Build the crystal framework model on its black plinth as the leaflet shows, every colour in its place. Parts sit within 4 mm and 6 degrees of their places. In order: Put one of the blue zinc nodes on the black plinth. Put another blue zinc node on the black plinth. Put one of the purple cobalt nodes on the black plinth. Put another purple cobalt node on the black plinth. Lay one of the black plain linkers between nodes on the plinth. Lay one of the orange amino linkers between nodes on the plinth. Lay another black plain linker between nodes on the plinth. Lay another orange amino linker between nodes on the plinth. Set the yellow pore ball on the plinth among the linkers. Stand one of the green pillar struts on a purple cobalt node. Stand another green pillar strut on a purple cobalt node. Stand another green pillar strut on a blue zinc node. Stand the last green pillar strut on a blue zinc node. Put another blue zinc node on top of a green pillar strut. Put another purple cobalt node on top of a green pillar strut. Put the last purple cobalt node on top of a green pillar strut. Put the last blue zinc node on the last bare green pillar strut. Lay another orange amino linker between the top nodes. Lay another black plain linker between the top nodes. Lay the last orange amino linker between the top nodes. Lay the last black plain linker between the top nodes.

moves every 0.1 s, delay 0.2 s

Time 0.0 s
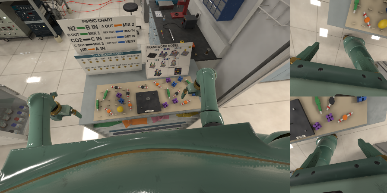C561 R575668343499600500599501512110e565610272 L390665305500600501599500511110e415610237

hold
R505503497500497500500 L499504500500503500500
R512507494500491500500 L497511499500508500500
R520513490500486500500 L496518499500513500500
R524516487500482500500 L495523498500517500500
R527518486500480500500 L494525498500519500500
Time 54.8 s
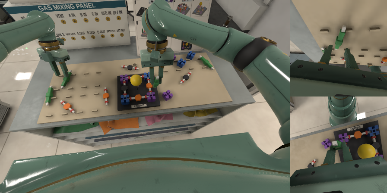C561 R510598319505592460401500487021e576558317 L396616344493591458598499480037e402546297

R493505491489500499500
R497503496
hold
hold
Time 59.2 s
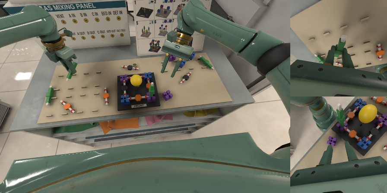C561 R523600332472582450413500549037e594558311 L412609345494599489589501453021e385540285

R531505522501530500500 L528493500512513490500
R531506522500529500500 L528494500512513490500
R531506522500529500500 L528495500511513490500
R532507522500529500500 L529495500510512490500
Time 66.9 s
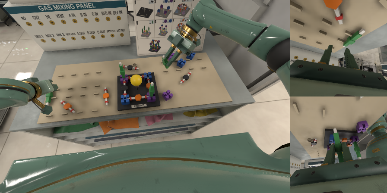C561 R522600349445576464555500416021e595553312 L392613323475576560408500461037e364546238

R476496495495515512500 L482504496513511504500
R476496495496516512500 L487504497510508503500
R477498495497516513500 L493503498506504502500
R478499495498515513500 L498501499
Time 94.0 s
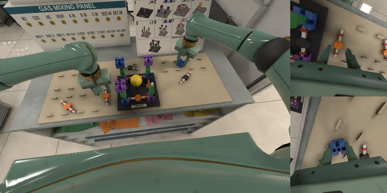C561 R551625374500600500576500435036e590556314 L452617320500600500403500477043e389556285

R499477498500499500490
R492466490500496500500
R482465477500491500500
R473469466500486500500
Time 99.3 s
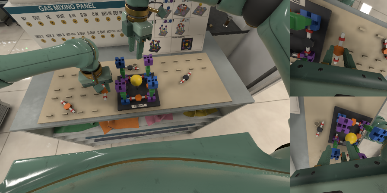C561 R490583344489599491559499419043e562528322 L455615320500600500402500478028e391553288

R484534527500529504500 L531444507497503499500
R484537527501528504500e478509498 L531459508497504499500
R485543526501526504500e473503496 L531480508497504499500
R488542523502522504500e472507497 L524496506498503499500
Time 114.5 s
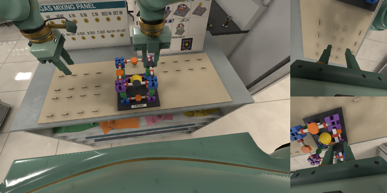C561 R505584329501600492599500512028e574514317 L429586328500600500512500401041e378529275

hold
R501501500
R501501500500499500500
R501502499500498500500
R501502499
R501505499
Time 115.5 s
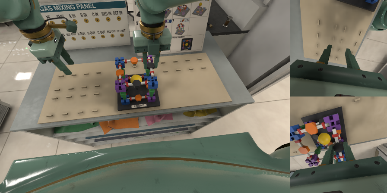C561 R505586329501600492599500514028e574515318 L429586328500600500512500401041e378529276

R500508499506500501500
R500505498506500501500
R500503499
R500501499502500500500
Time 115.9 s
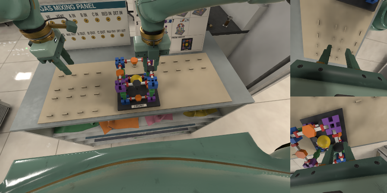C561 R505591330501600496599500514028e574517318 L429586328500600500512500401041e378529276

hold
hold
R500500500
hold
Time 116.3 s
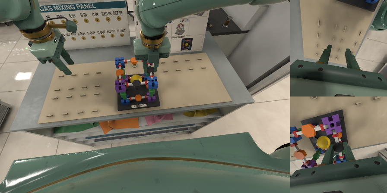C561 R505591330500600500599500514028e574517318 L429586328500600500512500401041e378529276

R500500500500500500513
hold
hold
hold
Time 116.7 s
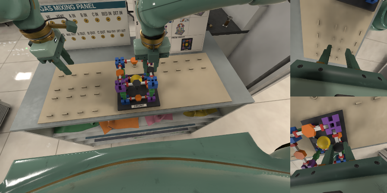C561 R505592330500600500599500514040e574517318 L429586328500600500512500401041e378529276

R503494499
R507481500
R519475502
R539481504
R557493506
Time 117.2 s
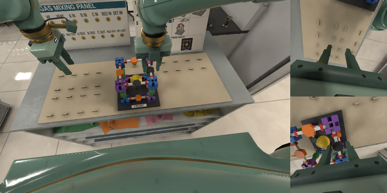C561 R506589330500600500599500514041e576515318 L429586328500600500512500401041e378529276

R566501507
R562505507
R550505505
R534504503
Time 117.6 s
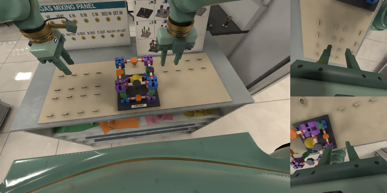C561 R526584332500600500599500514041e594515311 L429586328500600500512500401041e378529276

R517502501
hold
hold
hold
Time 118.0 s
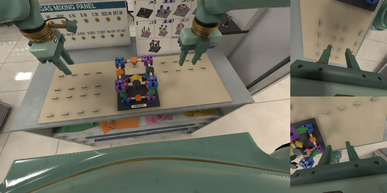C561 R541586334500600500599500514041e607518304 L429586328500600500512500401041e378529276

hold
hold
hold
hold
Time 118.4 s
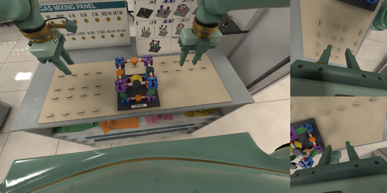C561 R541586334500600500599500514041e607518304 L429586328500600500512500401041e378529276

hold
hold
hold
hold
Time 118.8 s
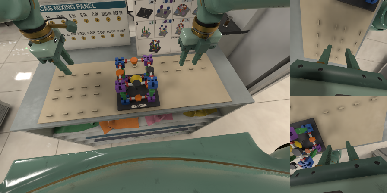C561 R541586334500600500599500514041e606518304 L429586328500600500512500401041e378529276

hold
hold
hold
hold
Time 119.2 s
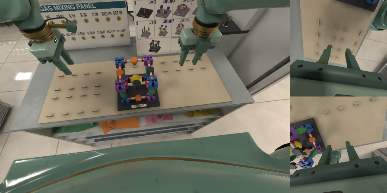C561 R541586334500600500599500514041e606518304 L429586328500600500512500401041e378529276

done
